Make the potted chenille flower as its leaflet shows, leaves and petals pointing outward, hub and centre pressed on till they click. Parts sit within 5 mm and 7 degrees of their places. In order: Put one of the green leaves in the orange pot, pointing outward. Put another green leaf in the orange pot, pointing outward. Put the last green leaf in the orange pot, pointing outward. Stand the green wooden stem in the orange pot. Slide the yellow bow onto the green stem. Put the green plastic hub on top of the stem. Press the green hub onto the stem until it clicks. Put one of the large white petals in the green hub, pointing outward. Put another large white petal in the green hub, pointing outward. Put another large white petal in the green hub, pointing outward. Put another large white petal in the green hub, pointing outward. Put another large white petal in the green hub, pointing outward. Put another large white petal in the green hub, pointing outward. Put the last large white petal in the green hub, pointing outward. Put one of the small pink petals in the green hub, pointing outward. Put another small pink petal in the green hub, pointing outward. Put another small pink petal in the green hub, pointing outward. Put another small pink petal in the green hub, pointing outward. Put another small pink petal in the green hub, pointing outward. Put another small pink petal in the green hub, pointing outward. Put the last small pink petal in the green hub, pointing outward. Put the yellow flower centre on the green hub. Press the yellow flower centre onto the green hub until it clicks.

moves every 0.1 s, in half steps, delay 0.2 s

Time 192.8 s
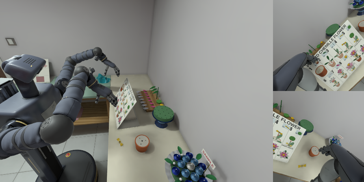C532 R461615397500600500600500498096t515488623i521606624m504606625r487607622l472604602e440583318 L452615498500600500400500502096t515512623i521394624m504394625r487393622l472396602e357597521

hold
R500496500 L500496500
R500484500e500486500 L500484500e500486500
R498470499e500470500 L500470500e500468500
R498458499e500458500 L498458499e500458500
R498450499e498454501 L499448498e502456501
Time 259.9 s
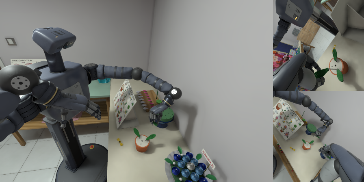C532 R453584332500600500585500553096t515488623i521606624m504606625r487607622l472604602e390580268 L536642385498594466600504505009t515471624i515437625m507457571r490460562l478460556e508591454

L441526454500528496500
L434534444499536494500e497508452
L434544444502540498500e493512434
L443550456504538502500
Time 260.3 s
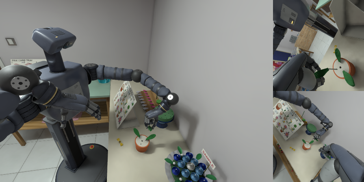C532 R453584332500600500585500553096t515488623i521606624m504606625r487607622l472604602e390580268 L527646377493593464599503489009t515471624i515437625m507457571r490460562l478460556e508594449

L465552475504524502500
L489546493502510502500
L500528502
L500508502
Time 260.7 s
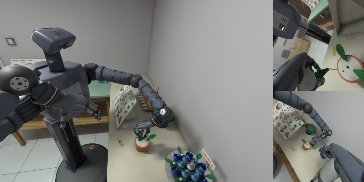C532 R453584331500600500585500553096t515488623i521606624m504606625r487607622l472604602e390580268 L515656368485594469593503464009t515471624i515437625m507457571r490460562l478460556e506598436

hold
hold
L500508498497496494500
L502514498497492490500
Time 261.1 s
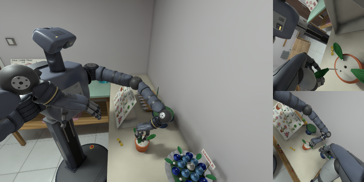C532 R453584332500600500585500553096t515488623i521606624m504606625r487607622l472604602e390580268 L515660368484594469593503463009t515471624i515437625m507457571r490460562l478460556e506600435

L500516500497494492500
L500514502
L500510500
L500508498
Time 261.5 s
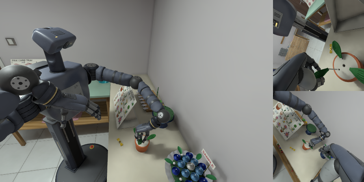C532 R453584332500600500585500553096t515488623i521606624m504606625r487607622l472604602e390580268 L515662367490594467594498466009t515471624i515437625m507457571r490460562l478460556e506601438

L500510500
L500510502
L500508502
L500508500e500498498
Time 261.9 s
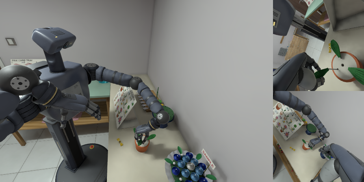C532 R453584331500600500585500553096t515488623i521606624m504606625r487607622l472604602e390580268 L515665367490594467594498467009t515471624i515437625m507457571r490460562l478460556e506602438

Le500496498
hold
L500500500
hold
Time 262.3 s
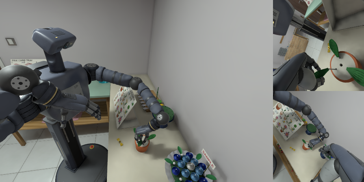C532 R453584332500600500585500553096t515488623i521606624m504606625r487607622l472604602e390580268 L515666367490594467594498467009t515471624i515437625m507457571r490460562l478460556e506602437

L500502500
L500510500
L498518500
L498524500500498500500
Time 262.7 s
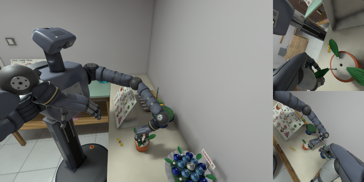C532 R453584332500600500585500553096t515488623i521606624m504606625r487607622l472604602e390580268 L515666367490594467594498467009t515471624i515437625m507457571r490460562l478460556e506602437

L500526500
L500522500
L500518500
Li500503500
